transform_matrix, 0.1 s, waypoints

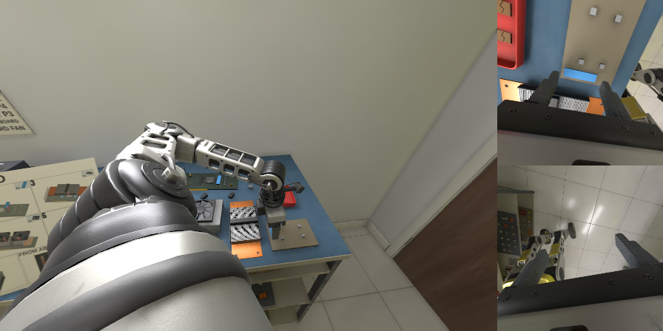R 280 -356 1143, 0 0 -100, 0 -100 0, 110. L 326 305 895, 8 -2 -100, -43 -90 -1, 68. Base. Head 57 36. Camera 87 74 1361, 44 68 -58, 84 -54 0
right matrix: 1.000 0.000 0.000 0.280 0.000 -1.000 0.000 -0.356 0.000 0.000 -1.000 1.143; gripper: 0.110
left matrix: 0.898 -0.432 0.080 0.326 -0.431 -0.902 -0.023 0.305 0.082 -0.014 -0.997 0.895; gripper: 0.068
base: 0.000 0.000 0.000
head: 1.000 0.620

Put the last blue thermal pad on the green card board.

right matrix: 1.000 0.000 0.000 0.279 0.000 -1.000 0.000 -0.356 0.000 0.000 -1.000 1.142
left matrix: 0.898 -0.434 0.075 0.327 -0.433 -0.901 -0.025 0.306 0.078 -0.010 -0.997 0.895
head: 0.997 0.620
